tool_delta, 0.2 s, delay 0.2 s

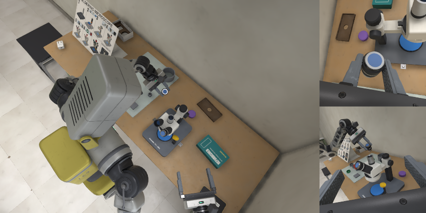R 191 810 98, -13 7 99, 99 1 12, 110. L 89 907 523, 57 79 -21, -73 37 -58, 35. Base. Camera 1170, 6 90 43, 100 -7 0

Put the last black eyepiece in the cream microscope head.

R500500500 L569549485490507532465 B500500500
